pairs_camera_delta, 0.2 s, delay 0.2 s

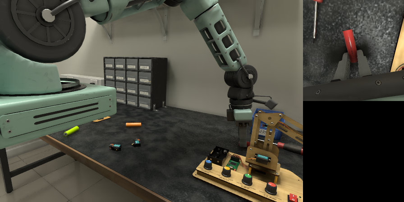R 313 139 602, 12 98 17, -35 20 -91, 18. Camera 1041, 2 -97 -22

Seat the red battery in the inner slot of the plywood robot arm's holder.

position x=-4 y=-21 z=-3 rotation rx=+0.0 ry=-1.0 rz=-0.1 grip=-18
